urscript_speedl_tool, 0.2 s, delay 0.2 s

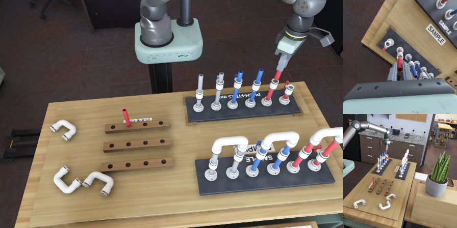R 349 585 634, 0 100 0, -64 0 -76, 13. Base. Camera 803, -3 80 60, 100 4 0

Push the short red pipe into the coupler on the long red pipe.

speedl(in_tool([0.000, -0.001, 0.024, -0.01, 0.02, 0.00]), a=5)
rq_move(255)
set_base([0.000, 0.000, 0.00])
